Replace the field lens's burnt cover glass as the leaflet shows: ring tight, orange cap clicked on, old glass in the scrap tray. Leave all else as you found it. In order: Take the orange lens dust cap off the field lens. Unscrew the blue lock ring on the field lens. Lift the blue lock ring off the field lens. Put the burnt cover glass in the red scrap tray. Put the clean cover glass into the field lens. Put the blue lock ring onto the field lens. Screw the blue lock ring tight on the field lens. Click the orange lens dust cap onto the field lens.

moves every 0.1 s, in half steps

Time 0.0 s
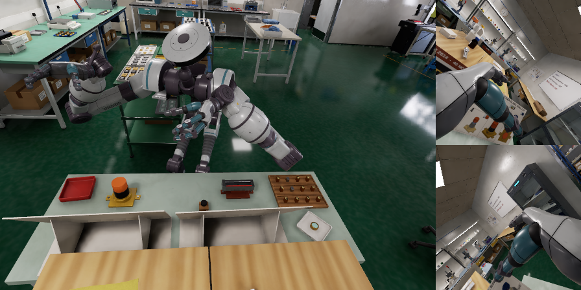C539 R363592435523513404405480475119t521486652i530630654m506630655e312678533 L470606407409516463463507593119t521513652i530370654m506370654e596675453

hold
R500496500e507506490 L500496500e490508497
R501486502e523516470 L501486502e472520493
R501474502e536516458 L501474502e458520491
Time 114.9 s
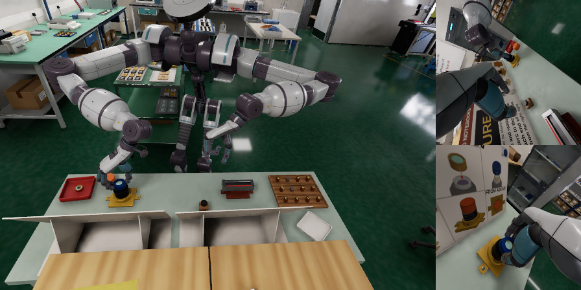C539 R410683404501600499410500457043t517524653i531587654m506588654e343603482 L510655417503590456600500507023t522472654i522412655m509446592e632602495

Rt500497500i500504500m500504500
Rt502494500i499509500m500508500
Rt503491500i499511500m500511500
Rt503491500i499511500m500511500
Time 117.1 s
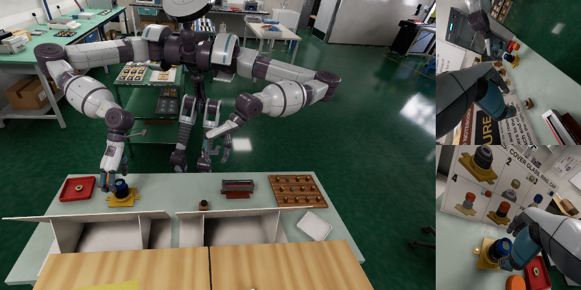C539 R410679405495600501478500402072t521512653i530604654m506604654e328592498 L510655417503590456600500507023t522472654i522412655m509446592e632602496

R488470517500466513500i500502500e477470530
R473482528498466511500e468480544
R464490535496466511500e466484551
R460502543497466512500
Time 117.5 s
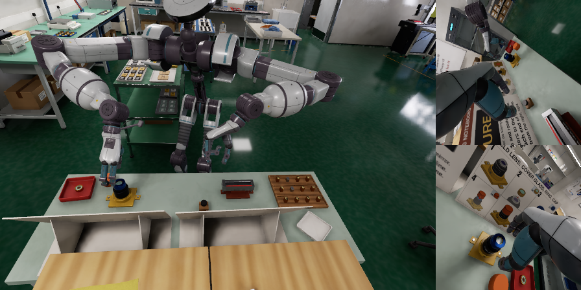C539 R405674410485599497507498400075t521510653i530606654m506606654e322587506 L510655417503590456600501507023t522472654i522412655m509446592e632602496

R461502542497466512500
R462498539498466511500
R462504539498466511500
R465506537496466511500e470492560
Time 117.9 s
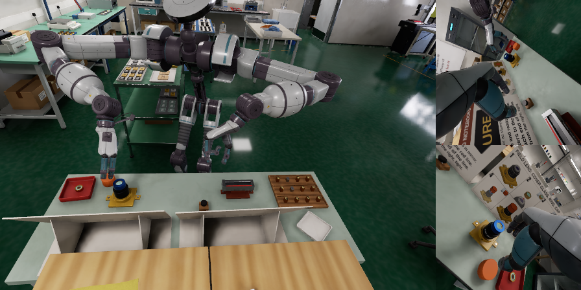C539 R397674418477597490532497405076t521510653i530606654m506606654e315586519 L510655417503590456600501507023t522472654i522412655m509446592e632602496

R468512534496466511500
R475514529496464511500
R477522525496464511500
R480522520493466510500
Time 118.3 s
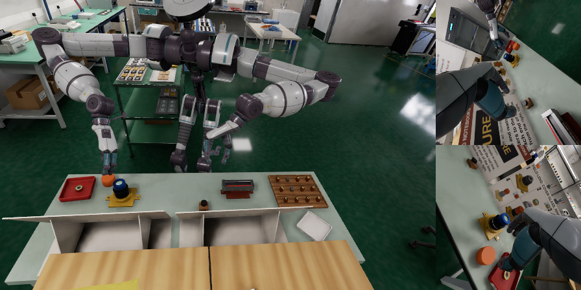C539 R391677424473594479556498417076t521510653i530606654m506606654e310586529 L510655417503590456600500507023t522472654i522412655m509446592e632602496

R483528518493466510500e489498528
R486534515493466510500
R491536512493466510500
R495538506493468508500
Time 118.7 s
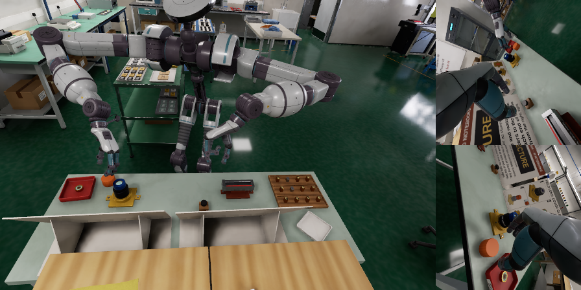C539 R388683427472590467575499434076t521510653i530606654m506606654e308586535 L510655417503590456600500507023t522472654i522412655m509446592e632602496

R497536502495472506500
R498522501495484504500
hold
hold
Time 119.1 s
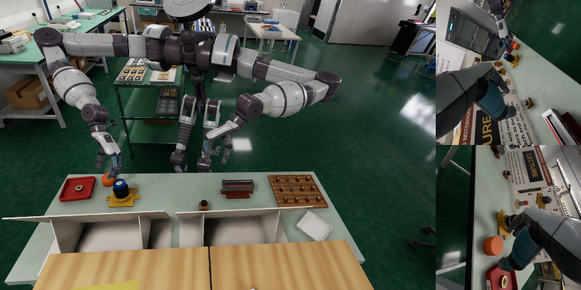C539 R388688427474588460583499445076t521510653i530606654m506606654e308587535 L510655417503590456600500507023t522472654i522412655m509446592e632602496

hold
R498522501503500500500
R497544500
R499550498
